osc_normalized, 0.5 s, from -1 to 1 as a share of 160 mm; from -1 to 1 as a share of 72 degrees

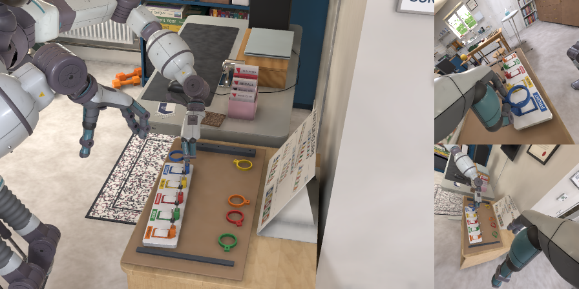R 477 -341 523, 0 0 -100, 72 70 0, 119, tips 21 -14 152, 30 130 154, 6 130 155. L 603 229 84, -1 -9 -100, -6 99 -9, 9, tips 24 -37 133, 26 -79 135, 9 -54 90. Camera 739 -1412 1230, -2 84 -55, 100 4 3

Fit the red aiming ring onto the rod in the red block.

[0.000, 0.000, 0.000, 0.000, 0.000, 0.000, -1.00, 0.000, 0.000, 0.000, 0.000, 0.000, 0.000, 0.000, 0.000, 0.000, 0.008, -0.003, 0.174, 0.000, 0.000, 0.000, 0.84, 0.000, 0.000, 0.000, 0.000, 0.000, 0.000, 0.000, 0.000, 0.000]
